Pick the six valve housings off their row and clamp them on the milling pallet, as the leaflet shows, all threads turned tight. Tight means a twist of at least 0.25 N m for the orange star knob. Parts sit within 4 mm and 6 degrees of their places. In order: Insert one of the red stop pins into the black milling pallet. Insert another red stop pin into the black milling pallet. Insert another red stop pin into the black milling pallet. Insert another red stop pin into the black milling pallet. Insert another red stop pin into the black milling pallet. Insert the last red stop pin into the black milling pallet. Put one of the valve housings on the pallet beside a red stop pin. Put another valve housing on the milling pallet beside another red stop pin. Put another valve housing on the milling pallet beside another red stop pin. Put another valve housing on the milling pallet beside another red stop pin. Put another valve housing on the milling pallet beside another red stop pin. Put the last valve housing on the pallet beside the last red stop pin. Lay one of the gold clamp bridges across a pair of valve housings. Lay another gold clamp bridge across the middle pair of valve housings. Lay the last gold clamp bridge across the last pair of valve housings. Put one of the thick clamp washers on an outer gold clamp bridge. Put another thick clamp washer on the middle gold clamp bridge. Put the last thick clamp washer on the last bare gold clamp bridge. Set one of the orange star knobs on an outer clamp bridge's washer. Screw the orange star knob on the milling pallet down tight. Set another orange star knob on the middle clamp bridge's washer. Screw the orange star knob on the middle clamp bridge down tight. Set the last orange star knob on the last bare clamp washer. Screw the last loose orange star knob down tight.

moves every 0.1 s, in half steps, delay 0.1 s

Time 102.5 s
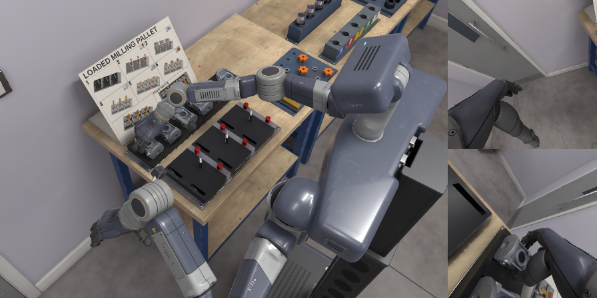C554 R442794469474594522435500424052t515515625i524581625m506582625r490540566l479539559e546732483 L447736354507599487596490476096t515512623i521394624m504394625r487393622l472396602e504717293

R503498499t504541486i498478495m499480494r500500497l501500497
Rt504542485i498475494m499479494r500500497
Rr500500497l501501498
Ri498475495r500500497l500500498
Rr500500497l500500498
hold
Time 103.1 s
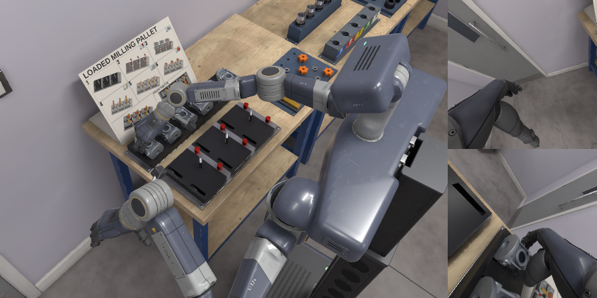C554 R442794469474594522435500424049t515516624i524580625m507580625r490540560l479540555e546732483 L447736354507599487596490476096t515512623i521394624m504394625r487393622l472396602e504717293

Rr500501497l500501498
hold
R505496498
Rr500501499l500501499
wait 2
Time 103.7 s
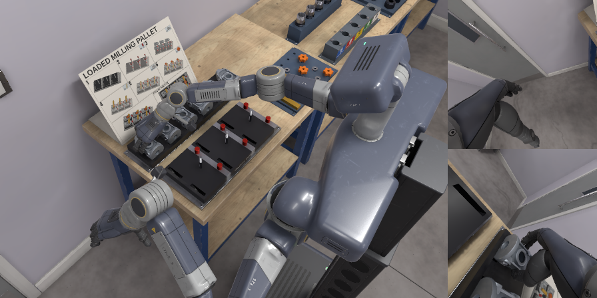C554 R442794469474594522435500424049t515516624i524580625m507580625r490541557l478541552e547732483 L447736354507599487596490476096t515512623i521394624m504394625r487393622l472396602e504717293

R504480502r499501499l500501499
R504460500500502500500
R509444495500510500500
R517438490500520500500e514456534
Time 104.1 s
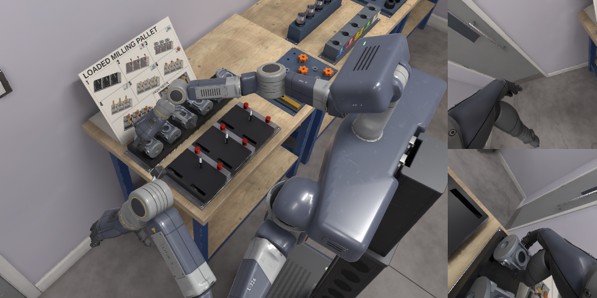C554 R443789469475594522434500425049t515516624i524580625m507580625r490542556l478542551e547730485 L447736354507599487596490476096t515512623i521394624m504394625r487393622l472396602e504717293

R525450487500530500500
R531470485500536500500
R530480480499538502500
R530482480499538502500
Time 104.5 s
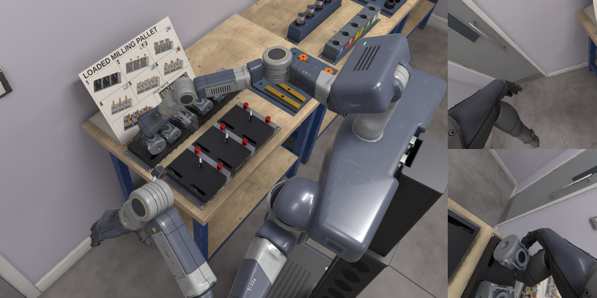C554 R448781466480594528419500442049t515516624i524580625m507580625r490542556l478542551e550720492 L447736354507599487596490476096t515512623i521394624m504394625r487393622l472396602e504718293

R529484482498540499500
R529486482498540499500e492464494
R529486482500538500500
R529488482500540500500
